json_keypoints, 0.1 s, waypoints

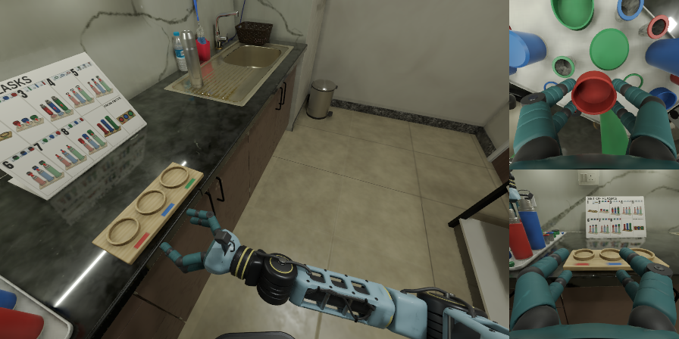R 339 152 937, 43 90 0, 90 -43 0, 69, tips 19 -42 131, 19 43 132, -19 42 131, -19 -43 132. L 150 671 979, -1 0 -100, 15 -99 0, 47, tips 19 31 130, 19 -32 131, -19 -32 131, -19 33 131. Base. Camera 129 0 1367, 68 -2 -73, -3 -100 0
{"right": {"points": [286.9, 44.3, 937.1, 298.8, 171.7, 937.4, 379.0, 133.2, 937.6], "thumb": [18.6, -42.4, 131.2], "index": [18.6, 42.7, 131.6], "middle": [-18.6, 42.1, 131.4], "ring": [-18.6, -42.7, 131.6]}, "left": {"points": [151.1, 670.8, 1099.3, 155.3, 637.8, 979.2, 145.4, 704.4, 979.5], "thumb": [19.1, 31.2, 130.4], "index": [18.6, -32.3, 130.8], "middle": [-18.6, -32.1, 130.9], "ring": [-18.6, 32.7, 130.9]}, "base": [0.0, 0.0, 0.000]}

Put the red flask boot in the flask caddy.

{"right": {"points": [287.0, 44.6, 937.7, 298.9, 172.0, 937.9, 379.0, 133.6, 938.1], "thumb": [18.6, -42.2, 131.2], "index": [18.6, 42.9, 131.6], "middle": [-18.6, 43.0, 131.6], "ring": [-18.6, -42.9, 131.6]}, "left": {"points": [270.4, 627.6, 1111.5, 274.7, 601.1, 991.5, 266.7, 653.7, 991.4], "thumb": [18.6, 21.0, 128.3], "index": [18.6, -14.9, 127.2], "middle": [-18.6, -14.6, 127.2], "ring": [-18.6, 16.2, 127.6]}, "base": [0.1, 0.1, 0.000]}
